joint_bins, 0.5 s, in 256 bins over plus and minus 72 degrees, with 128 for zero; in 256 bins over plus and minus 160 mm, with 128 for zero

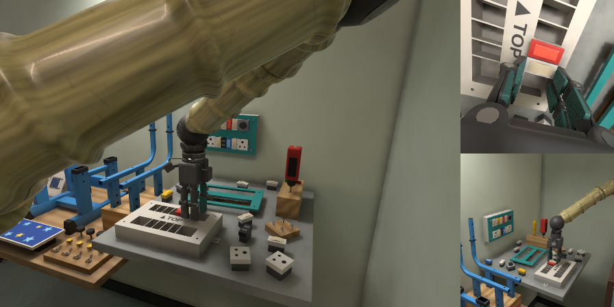R joints 131 41 42 123 -72 -60 -36, 614 -175 61, 1 1 -100, 98 19 1, 44. Torso joints 585. Base. Camera 103 -576 394, 84 48 -25, 50 -87 3

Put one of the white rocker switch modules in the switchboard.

128 128 128 128 128 128 128 123 128 128 128 128
